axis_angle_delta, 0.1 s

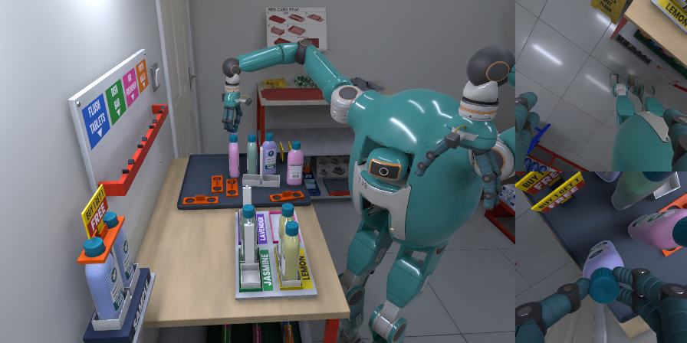R 268 -609 169, 0 0 -100, 88 48 0, 20, tips 0 -18 144, 12 19 146, -12 19 145. L 270 255 316, 0 0 -100, 0 -100 0, 126, tips 0 75 145, 12 -74 147, -12 -74 147. Base. Camera 956 521 676, -51 -72 -47, -81 58 0

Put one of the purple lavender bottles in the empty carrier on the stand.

right position: 0.0 0.0 0.4; gripper: 0.5; thumb: 0.0 2.5 -1.3; index: 0.0 -2.2 -0.9; middle: 0.0 -2.1 -0.8
